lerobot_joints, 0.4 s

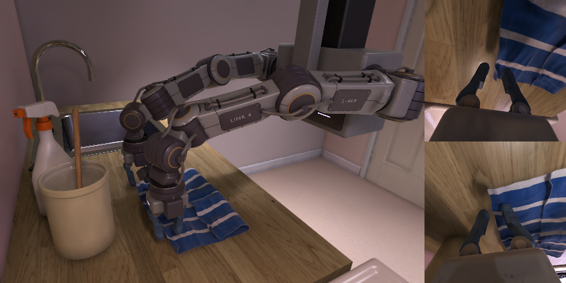R joints 97 -12 21 31 41 -60 68, 535 -112 42, -1 0 -100, -100 0 1, 22. L joints 99 -11 21 36 38 -58 -109, 533 110 42, 0 0 -100, -100 0 0, 22. Torso joints 623. Base. Camera 679 550 440, -44 -80 -39, -88 47 3
{"right_j1.pos": 96.8, "right_j2.pos": -12.3, "right_j3.pos": 20.6, "right_j4.pos": 31.0, "right_j5.pos": 40.9, "right_j6.pos": -60.0, "right_j7.pos": 68.0, "right_grip.pos": 30, "left_j1.pos": 99.3, "left_j2.pos": -11.3, "left_j3.pos": 21.3, "left_j4.pos": 36.4, "left_j5.pos": 37.8, "left_j6.pos": -57.5, "left_j7.pos": -108.8, "left_grip.pos": 30, "t1.pos": 623.3, "forward.pos": 0.0, "left.pos": 0.0, "turn_left.pos": 0.0}

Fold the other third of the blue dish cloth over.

{"right_j1.pos": 90.4, "right_j2.pos": -13.5, "right_j3.pos": 15.7, "right_j4.pos": 24.4, "right_j5.pos": 34.8, "right_j6.pos": -61.6, "right_j7.pos": 72.2, "right_grip.pos": 30, "left_j1.pos": 94.0, "left_j2.pos": -12.5, "left_j3.pos": 18.7, "left_j4.pos": 31.9, "left_j5.pos": 34.5, "left_j6.pos": -57.3, "left_j7.pos": -106.5, "left_grip.pos": 30, "t1.pos": 623.3, "forward.pos": 0.0, "left.pos": -0.1, "turn_left.pos": 0.0}
